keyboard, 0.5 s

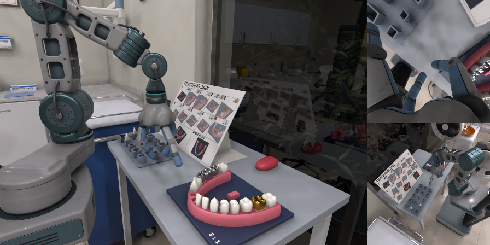R -78 291 627, 1 100 0, 52 -1 -86, 160, tips 0 -126 136, 22 0 158, 0 125 137, -22 0 158. Base. Camera 383, 0 30 96, 100 0 0

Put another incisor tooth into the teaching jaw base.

> a63 f4 w98 e2
